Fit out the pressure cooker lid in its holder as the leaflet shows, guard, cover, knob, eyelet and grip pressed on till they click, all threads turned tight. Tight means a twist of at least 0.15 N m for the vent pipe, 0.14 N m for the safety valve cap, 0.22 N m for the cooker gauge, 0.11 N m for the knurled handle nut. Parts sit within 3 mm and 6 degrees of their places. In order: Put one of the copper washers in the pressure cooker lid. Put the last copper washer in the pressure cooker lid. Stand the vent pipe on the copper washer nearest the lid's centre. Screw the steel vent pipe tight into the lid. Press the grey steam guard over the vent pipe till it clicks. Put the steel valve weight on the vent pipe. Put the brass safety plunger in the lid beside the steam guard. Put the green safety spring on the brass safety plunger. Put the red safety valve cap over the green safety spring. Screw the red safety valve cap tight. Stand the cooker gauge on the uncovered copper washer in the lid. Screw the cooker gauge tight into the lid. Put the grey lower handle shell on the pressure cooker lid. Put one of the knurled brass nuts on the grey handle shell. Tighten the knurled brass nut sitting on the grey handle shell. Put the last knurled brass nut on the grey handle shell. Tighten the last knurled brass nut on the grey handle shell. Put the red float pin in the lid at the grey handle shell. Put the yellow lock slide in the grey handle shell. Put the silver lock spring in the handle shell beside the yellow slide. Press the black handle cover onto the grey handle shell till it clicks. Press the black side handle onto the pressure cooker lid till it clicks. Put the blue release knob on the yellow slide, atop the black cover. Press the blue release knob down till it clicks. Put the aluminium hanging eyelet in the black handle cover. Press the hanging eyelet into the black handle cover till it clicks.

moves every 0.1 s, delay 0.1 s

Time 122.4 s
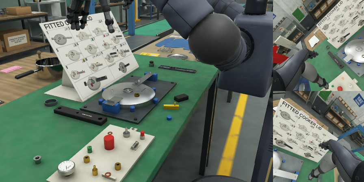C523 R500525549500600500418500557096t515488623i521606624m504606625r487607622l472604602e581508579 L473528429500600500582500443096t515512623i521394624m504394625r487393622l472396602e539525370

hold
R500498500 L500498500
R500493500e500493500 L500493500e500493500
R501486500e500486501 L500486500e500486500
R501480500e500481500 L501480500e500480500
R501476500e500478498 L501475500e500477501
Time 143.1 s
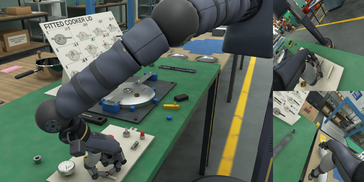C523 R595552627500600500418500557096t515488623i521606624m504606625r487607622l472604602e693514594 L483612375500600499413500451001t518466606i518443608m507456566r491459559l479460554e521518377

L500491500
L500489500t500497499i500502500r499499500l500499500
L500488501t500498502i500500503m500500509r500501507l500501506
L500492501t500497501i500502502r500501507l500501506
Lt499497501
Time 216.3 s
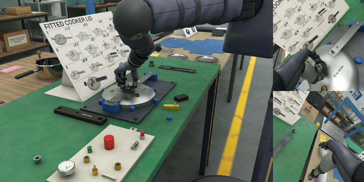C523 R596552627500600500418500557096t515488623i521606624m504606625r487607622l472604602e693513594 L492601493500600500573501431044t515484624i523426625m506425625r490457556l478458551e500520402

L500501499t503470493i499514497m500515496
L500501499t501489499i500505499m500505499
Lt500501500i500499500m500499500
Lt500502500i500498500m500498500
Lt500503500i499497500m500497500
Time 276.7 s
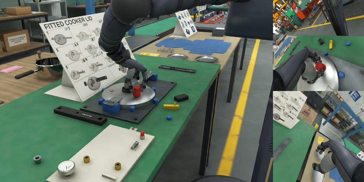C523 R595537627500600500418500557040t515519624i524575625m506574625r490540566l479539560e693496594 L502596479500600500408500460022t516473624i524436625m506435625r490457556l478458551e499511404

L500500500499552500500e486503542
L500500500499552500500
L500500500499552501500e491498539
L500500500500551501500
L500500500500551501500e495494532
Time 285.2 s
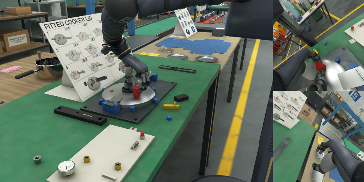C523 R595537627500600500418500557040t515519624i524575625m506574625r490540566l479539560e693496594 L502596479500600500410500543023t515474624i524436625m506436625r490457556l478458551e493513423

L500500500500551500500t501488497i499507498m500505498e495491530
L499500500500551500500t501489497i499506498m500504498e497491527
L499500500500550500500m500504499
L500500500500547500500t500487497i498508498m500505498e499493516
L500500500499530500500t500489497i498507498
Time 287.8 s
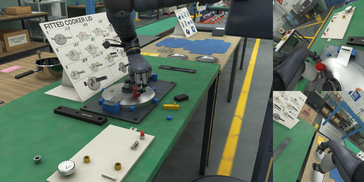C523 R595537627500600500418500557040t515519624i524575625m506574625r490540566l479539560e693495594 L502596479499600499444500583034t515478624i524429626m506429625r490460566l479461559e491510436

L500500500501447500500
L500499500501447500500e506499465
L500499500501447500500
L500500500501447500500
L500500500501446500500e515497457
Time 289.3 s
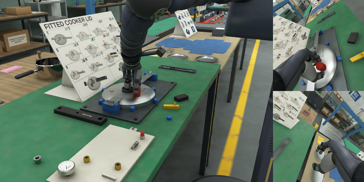C523 R595537627500600500418500557040t515519624i524575625m506574625r490540566l479539560e693496594 L501596479500600499503499400034t515478624i524429626m506429625r490460566l479461559e509506388

L500500500500476500500
L499500500500476500500
L499500500500475500500
L500500500500470500500
L500500501500462501500
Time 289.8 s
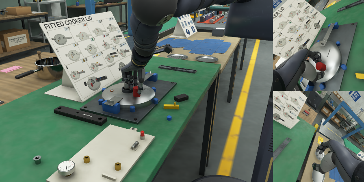C523 R595537627500600500418500557040t515519624i524575625m506574625r490540566l479539560e693496594 L501596479500600499549499413034t515478624i524429626m506429625r490460566l479461559e511509386

L499499501500455501500
L499499501500450501500
L500500500500447501500e483531538
L500501500500446500500
L500501500499446500500
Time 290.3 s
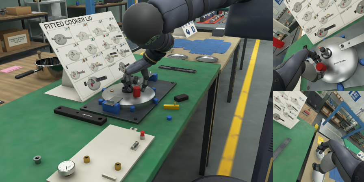C523 R595537627500600500418499557040t515519624i524575625m506574625r490540566l479539560e693496594 L501595479500600501599501485034t515478624i524429626m506429625r490460566l479461559e506522398

L501501499498446500500e494534545
L501500499498453500500t500495500i500506500m500505500
L501500500499473499500
L501500500499490499500t500499500i499506500m500505500
L500500499499496500500t500502500i499506500m500505500e498499505
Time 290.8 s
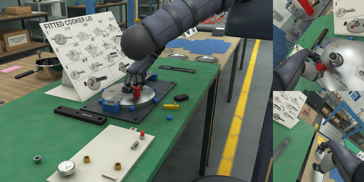C523 R595537627500600500418500557040t515519624i524575625m506574625r490540566l479539560e693496594 L501595479500600500582500558027t515475624i524434626m506433625r490460566l479461559e503537416

Li500506500m500505500e497497504
Li500501500m500506500
Lt500496500i500503499m500502499
Lt501484497i499508497m500505497r500500498l500500499
Lt502475493i498513496m500510495r500500497l501500497
L501501501500506500500t502480494i498512496m500510496
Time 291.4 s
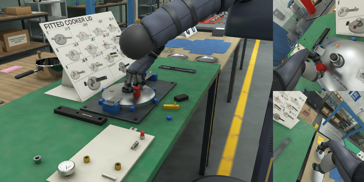C523 R595537627500600500418500557040t515519624i524575625m506574625r490540566l479539560e693496594 L501595479499600500580501560024t515476625i524438626m506437626r490460566l479461559e502536418

L500500501500526500500r500500497l501499497
L500500500500544499500t502479494i497513495m499511495r500500497
L500500500500550499500t503477493i497514495m499512495l500500498
L501500500500551500500t503474492i497515495m499513494r500500497l500500498e507467459
L501500500501551500500t503473491l500500498
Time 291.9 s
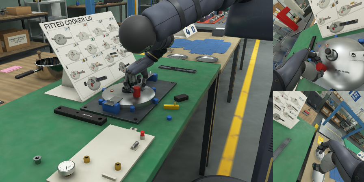C523 R595537627500600500418500557040t515519624i524575625m506574625r490540566l479539560e693496594 L501596479500600499600500508022t515475624i524438625m506437625r490460561l479460555e503528406

L501500500501551499500r500499497l500499498
L502500499500551499500l500499498
L501500499500548500500t502473491r500499498
L501500499501540500500e507480486
L501500498501533499500
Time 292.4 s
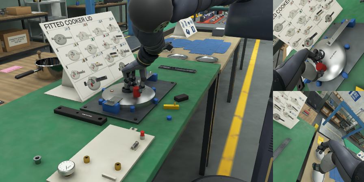C523 R595537627500600500418500557040t515519624i524575625m506574625r490540566l479539560e693496594 L501596480499600499563499423022t515474624i524438626m506437625r490459557l479459552e510512388

L500500498500529499500i497516494r499499499l500499499
L500500499500526499500
L500500499500524499500
L500500498500523500500r500498499
L499500498500523500500
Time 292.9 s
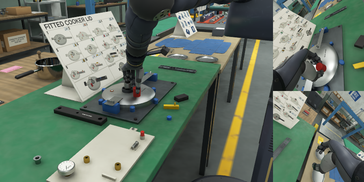C523 R595537627500600500418500557040t515519624i524575625m506574625r490540566l479539560e693496594 L502596480500600500512500401022t515474624i524438626m506437625r490458556l478458551e510506388

L499500498499524500500
L499500498499527500500
L499500499499529499500e494509509
L499500499500531499500
L499500498500538499500
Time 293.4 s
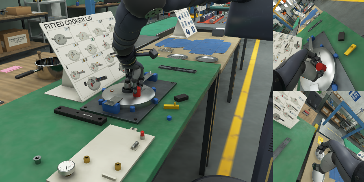C523 R595537627500600500418500557040t515519624i524575625m506574625r490540566l479539560e693496594 L502596480499600500469499405022t515474624i524438626m506437625r490457556l478458551e506507392

L499500499499547500500
L499500499499551500500
L499500499499551499500
L499500499499551499500e483505543
L499500499499551500500
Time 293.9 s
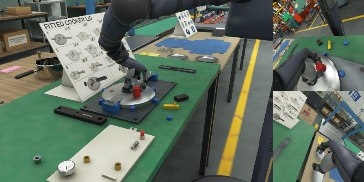C523 R595537627500600500418500557040t515519624i524575625m506574625r490540566l479539560e693496594 L502596479499600501406500467022t515474624i524438626m506437625r490457556l478458551e498513407

L499500500499552500500
L499500500498552500500e491501539
L499500500498551501500
L498500500499549501500t499474491e494492533
L498500499499532500500t496474491m500510496
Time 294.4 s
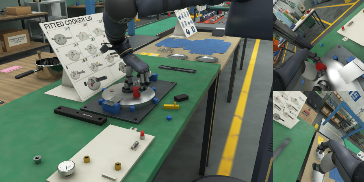C523 R595537627500600500418500557040t515519624i524575625m506574625r490540566l479539560e693496594 L502596479500600500420500560021t519474624i523437626m506439624r490457556l478458551e492513428

L498500499499512500500
Lt492474491m500509496
hold
L499500500500500500500t491474491
hold
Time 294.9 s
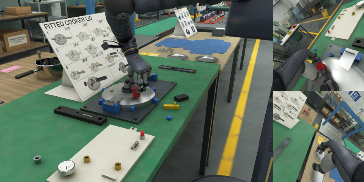C523 R595537627500600500418500557040t515519624i524575625m506574625r490540566l479539560e693496594 L502596479500600500440500580020t520474624i523437626m505440624r490457556l478458551e491511433

hold
Lt491474491m501509496
L500500500500500500500
Lt490474491
hold
hold
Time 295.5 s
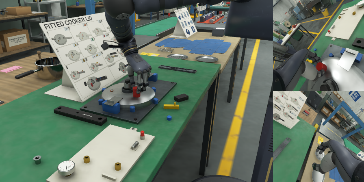C523 R595537627500600500418500557040t515519624i524575625m506574625r490540566l479539560e693496594 L502596479500600500439500580021t517474624i523437626m506439625r490457556l478458551e491511433

hold
Lt496487496i499509497m500505498
Lt501500500i499500500m500501500
Lt501501500i500498500m500499500
Lt500502500i500497500m500497500
Lt500503500i500497500m500496500
Lt499505500i500493500m500492500r500501502l500501501
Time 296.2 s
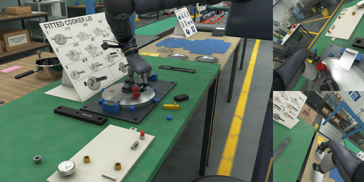C523 R595537627500600500418500557040t515519624i524575625m506574625r490540566l479539560e693496594 L502596479500600500440500580026t517477624i523434626m505437625r490457556l478458551e491511433

Lt499503500m501492500r500504504l501502505
Lt499500500i500497499m501495500r500501505l500501504
Lt499498500r500501503l501502504
Lr500499504l501501504
Lr500500504l501501504
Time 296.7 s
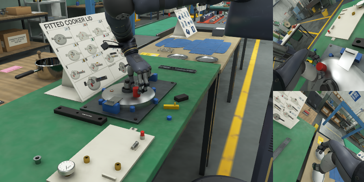C523 R595537627500600500418500557040t515519624i524575625m506574625r490540566l479539560e693496594 L502596479500600500440500580035t515479624i523429625m506429625r490459561l478461556e491511433

hold
Lr500500502
Ll500500501
Lr500501501
L499500500500493501500r500501501
L499500500499480501500
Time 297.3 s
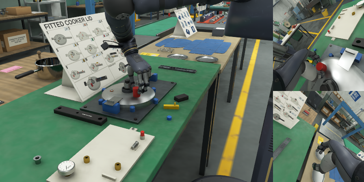C523 R595537627500600500418500557040t515519624i524575625m506574625r490540566l479539560e693496594 L502596479500600500439500579034t515478624i523429625m506429625r490459565l479461560e491511433

L499499499500471500500
L499499499500469500500
L499499499500475500500t500495500i500504500m500504500e502499485
L500500500500487500500
L500500501501495500500t500495500i500504500m500504500
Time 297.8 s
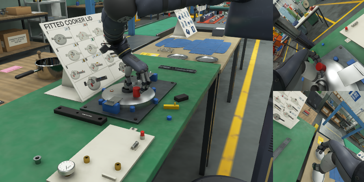C523 R595537627500600500418500557040t515519624i524575625m506574625r490540566l479539560e693496594 L501596479500600499409500542030t515476624i523431625m506431625r490460566l479461560e492512426

L501500501501498500500t500501500i500504500m500504500
L501500499500499500500i500504500m500504500
L500500499i500504500m500505500
Lt500494499i500501500m500502500
Lt501482496i499506498m500506497r500500498l500499498
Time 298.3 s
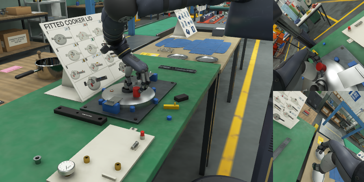C523 R595537627500600500418500557040t515519624i524575625m506574625r490540566l479539560e693496594 L502596479500600500408500539026t515476624i523436625m506435626r490460566l479461560e492512424

Lt502473491i499511496m499511494r500500497l501500497
Lt502472490i498513495m499513494l501500497
L500500499500502500500t501481494i499509497m500509496r500500497l501499497
L500499499500512500500t501483495r500500497l501500497
L500500500500523500500l500500498
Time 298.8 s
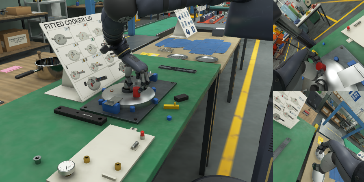C523 R595537627500600500418500557040t515519624i524575625m506574625r490540566l479539560e693496594 L501596479500600500410500543022t515472624i524436625m506436625r490460562l479460556e492512425

L500500499500528500500t500479493i499510497m500510496r500500497l500500498
L499500499500527500500t498477492i498512496l500500498e497495517
L499500499499517500500t496474491i498513496m499511496r500499497l500499498
Lm500511495l500499498
L500500500500501500500t494475491
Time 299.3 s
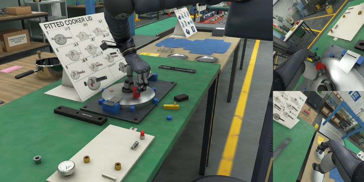C523 R595537627500600500418500557040t515519624i524575625m506574625r490540566l479539560e693496594 L501596479500600500433500574020t521472624i523436625m506436624r490460558l479460553e491511432

Lr499499499l500499499
Lt495481494i499509497m500509497r500499499
Lt498494498i500503499m500503499r500499500
Lt500501500i500499500m500499500r500501501l500501501
Lt500502500i500498500m500498500
Lt499503500i499497500m500497500
Lt499504500i500496500m500496500
Li500497500
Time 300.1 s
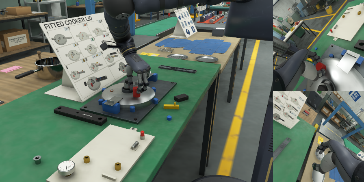C523 R595537627500600500418500557040t515519624i524575625m506574625r490540566l479539560e693496594 L501596479500600500433500575026t521475624i523433625m505433625r490460557l478460552e491511432

Lt498502500i500498500m500497500r500500502l501500502
Lt496501500i500498500r500500504
Lt496501500m501498500r500501504l501501505
Lt496501500r500500505
Lr500500504l500501504
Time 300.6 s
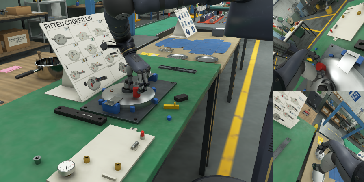C523 R595537627500600500418500557040t515519624i524575625m506574625r490540566l479539560e693496594 L501596479500600500434500575033t517477624i524429625m506429625r490460562l479461556e491511432

Lr500499503l500500502
L500498499r500500502l500500502
L500488498500498500500
L498479494500494500500t500505500i500494500m500495500
L492481484500485500500t500511500i500488500m500488500
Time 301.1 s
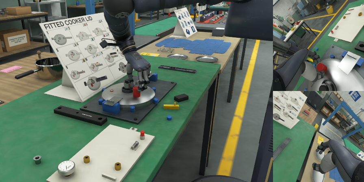C523 R595537627500600500418500557040t515519624i524575625m506574625r490540566l479539560e693496594 L501592478500600500432500573034t515478624i524429625m506429625r490460566l479461559e491510431

L488488474500474500500
L485496468500469500500
L485502467500468500500
L485503468500468500500e515496460
L485503468500468500500e516494463
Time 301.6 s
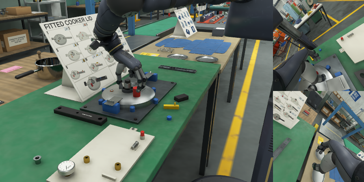C523 R595537627500600500418500557040t515519624i524575625m506574625r490540566l479539560e693496594 L494588463500600500404500529056t515489624i524418625m506417625r490460566l479461560e496507411

L485503468500468500500
L486503468500469500500
L485503468500469500500
L484503468500468500500
L485503468500468500500
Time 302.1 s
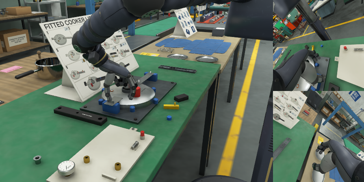C523 R595537627500600500418500557040t515519624i524575625m506574625r490540566l479539560e693496594 L486590445500600499405500468057t515489624i524417625m506417625r490460566l479461560e506505392

L486503468500468501500
L486503468500468501500
L485503468501469500500
L485503468501469500500
L485503468500468501500
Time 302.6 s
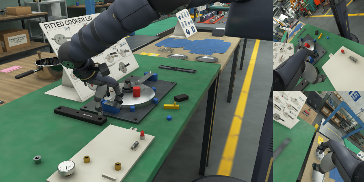C523 R595537627500600500418500557040t515519624i524575625m506574625r490540566l479539560e693496594 L479591429501600500436500423057t515489624i524417625m506417625r490460566l479461560e518503379

L485503468500468501500
L486503468500469500500
L486503468500469500500
L486502468500468500500
Re500500501 L485503468500468500500e516497490
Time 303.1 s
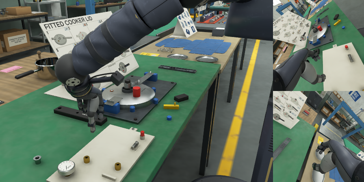C523 R595537627500600500418500557040t515519624i524575625m506574625r490540566l479539560e693496594 L471593409501600500499500400057t515489624i524417625m506417625r490460566l479461560e527499372

L485503469500468501500
L485503469500468501500
L486503468499469500500
L486502468499469500500e511500493
Re500501501 L486503469500469501500e513504493
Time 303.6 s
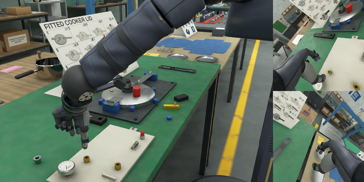C523 R595537627500600500418500557040t515519624i524575625m506574625r490540566l479539560e693496594 L463595391501600500557500418057t515489624i524417625m506417625r490460566l479461560e534498368

L487503473500473501500e511504494
L490503477500477500500e504502497
L493506484499483500500e500501500
Re500501501 L495507490499490501500e499503500
L497505495500495501500e500504501
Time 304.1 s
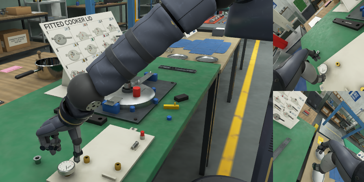C523 R595537627500600500418500557040t515519624i524575625m506574625r490540566l479539560e693497594 L457598378500600500587500450057t515489624i524417625m506417625r490460566l479461560e538499366

Le500501500
hold
hold
L501506502
L501513502
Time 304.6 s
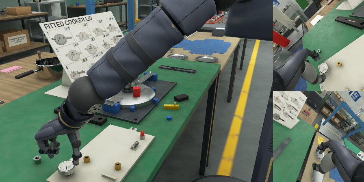C523 R595537627500600500418500557040t515519624i524575625m506574625r490540566l479539560e693497594 L457599377499600500588501453057t515489624i524417625m506417625r490460566l479461560e538500366

L500515502e496511503
L499514501e496510503
L500511500e498508502
L500507500e499507501
L500503499
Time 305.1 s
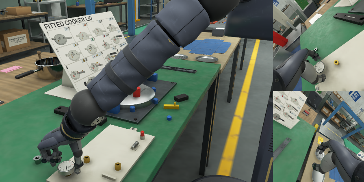C523 R595537627500600500418500557040t515519624i524575625m506574625r490540566l479539560e693497594 L457606378499600500588501453057t515489624i524417625m506417625r490460566l479461560e536505368

hold
hold
Lt500495500i500504500m500504500
Lt500494500i500505500
Li500505500m500505500
Lt499496500i500505500m500504500
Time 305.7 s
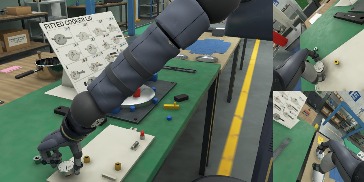C523 R595537627500600500418500557040t515519624i524575625m506574625r490540566l479539560e693497594 L457606378499600500588501453053t515487624i524419625m506419625r490460566l479461560e536506368

Lt499496500i500505500m500504500
Lm500504500
Lt500497500i500504500m500504500
Lt500501500i500499500m500504500
Li500499500m500499500
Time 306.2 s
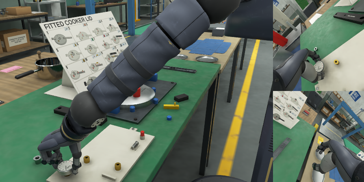C523 R595537627500600500418500557040t515519624i524575625m506574625r490540566l479539560e693497594 L457606378499600500588501453041t515481624i524426625m506426625r490460566l479461560e536506368

Lt501492499i500503500m500502500r500500499l500500499
Lt502483497i499508499m500506498r500500497l501500497
Lt502478495i499511498m500510497
Lr500500497l501499497
Lt501480495i499512497m499511497r500500497l501500497
L500500501i499511498l500500498
